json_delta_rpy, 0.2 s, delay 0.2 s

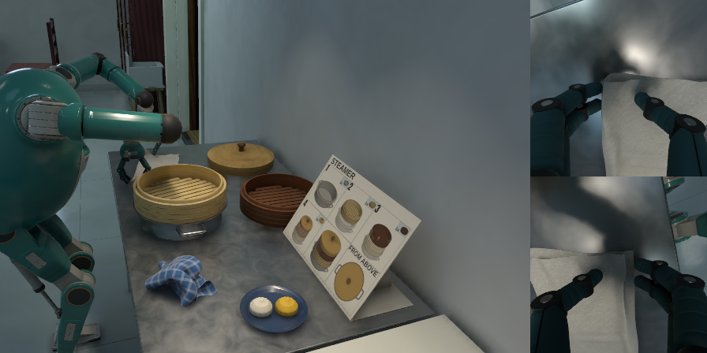R 308 33 28, 0 0 -100, -95 32 0, 37, tips 0 -28 145, 12 26 146, -12 26 146. L 388 305 26, 0 0 -100, 95 -30 0, 38, tips 0 28 146, 12 -27 146, -12 -26 146. Base. Camera 204 -1544 764, 34 84 -42, 93 -35 6

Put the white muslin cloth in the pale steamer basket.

{"right": {"position": {"x": 0.5, "y": 0.4, "z": 15.5}, "rotation": {"roll": 0.0, "pitch": 0.0, "yaw": 0.5}, "grip": 0.33, "thumb": {"thumb_x": 0.0, "thumb_y": -2.3, "thumb_z": 0.0}, "index": {"index_x": 0.0, "index_y": 2.9, "index_z": -0.1}, "middle": {"middle_x": 0.0, "middle_y": 1.8, "middle_z": -0.1}}, "left": {"position": {"x": -0.2, "y": -0.6, "z": 15.7}, "rotation": {"roll": 0.0, "pitch": 0.0, "yaw": 0.3}, "grip": 0.32, "thumb": {"thumb_x": 0.0, "thumb_y": 1.6, "thumb_z": -0.1}, "index": {"index_x": 0.0, "index_y": -1.7, "index_z": -0.1}, "middle": {"middle_x": 0.0, "middle_y": -1.7, "middle_z": -0.1}}}
